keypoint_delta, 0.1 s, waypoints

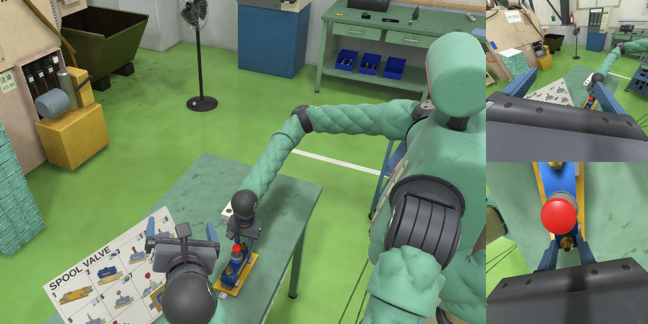R 10 1092 945, 0 100 0, -95 0 32, 35. L -125 602 573, -20 19 96, 95 27 14, 110. Base. Camera 1169, 0 60 80, 100 -1 0

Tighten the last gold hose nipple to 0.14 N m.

R499500500504500526499500475 L500500500
